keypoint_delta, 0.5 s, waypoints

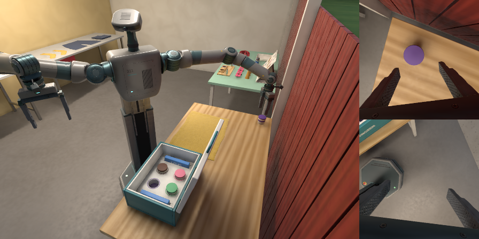R -580 517 731, 0 100 0, -89 0 -45, 128. L 634 836 1301, -1 100 -1, 9 -1 -100, 88. Base. Camera 974, -1 58 82, 100 1 0

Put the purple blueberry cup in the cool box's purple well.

R500500500 L516536511504499500502499500 B500500500
